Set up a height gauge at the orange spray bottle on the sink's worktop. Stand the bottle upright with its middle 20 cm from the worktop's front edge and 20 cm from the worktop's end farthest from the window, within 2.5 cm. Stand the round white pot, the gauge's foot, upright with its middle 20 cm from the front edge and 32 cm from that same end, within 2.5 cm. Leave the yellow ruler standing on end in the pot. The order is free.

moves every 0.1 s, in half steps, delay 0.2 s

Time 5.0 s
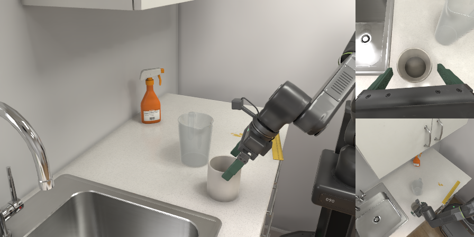C525 R539619430452586517533500595110e636521460

R489524506
R497510503
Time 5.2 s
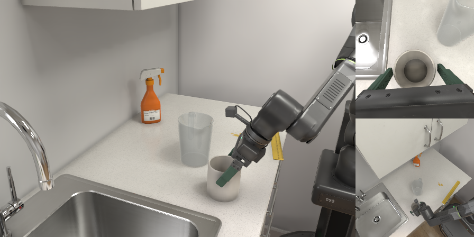C525 R536625431452586517533500595110e632523458

hold
hold
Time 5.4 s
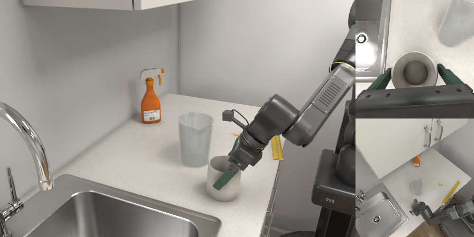C525 R535627432452586517532500595110e629524457

R502498501500500500494
hold
hold
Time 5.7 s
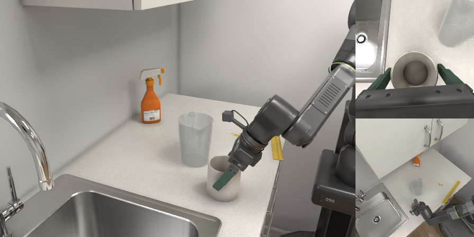C525 R535627432451586517532500595110e629524457

R502498501500500500494
hold
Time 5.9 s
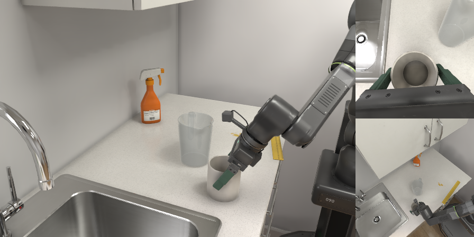C525 R534627432452586517532500595104e629524457

R502498501499500502494
hold
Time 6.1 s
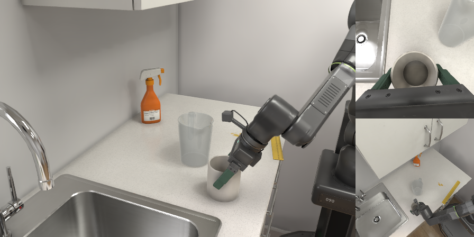C525 R534627432452586517532500595098e629524457

R504498502500500500494
hold
